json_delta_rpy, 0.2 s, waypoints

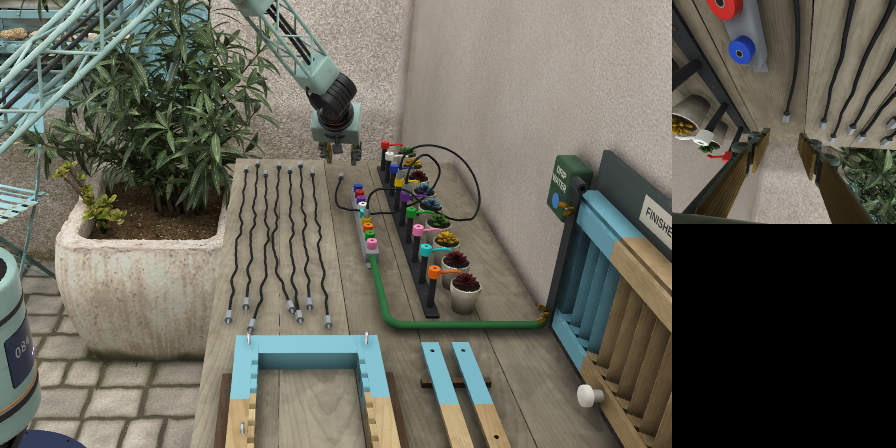R 832 586 75, 15 69 -71, -98 20 -2, 56. Base. Camera 659 -1164 756, 9 89 -45, 100 -7 5

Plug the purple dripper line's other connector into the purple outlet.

{"arm": {"position": {"x": 1.3, "y": 0.7, "z": -16.1}, "rotation": {"roll": 0.3, "pitch": -0.1, "yaw": -0.3}}, "base": {"forward": -0.6, "left": 0.0, "turn_left": 0.0}}
